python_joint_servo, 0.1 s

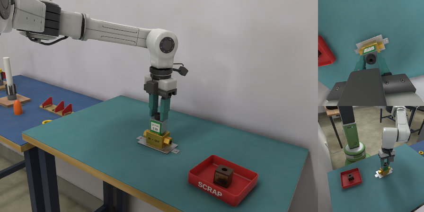R joints -49 81 98 80 -83 -80 155, 859 55 111, 0 0 -100, 13 99 0, 36. Torso joints 515. Camera 183 -419 460, 76 54 -36, 59 -81 5
arm.servo_j([-0.852, 1.417, 1.714, 1.389, -1.447, -1.404, 2.713])
arm.gripper.move(0.036)
torso.move(0.515)

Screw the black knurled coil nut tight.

arm.servo_j([-0.853, 1.408, 1.700, 1.389, -1.436, -1.415, 2.523])
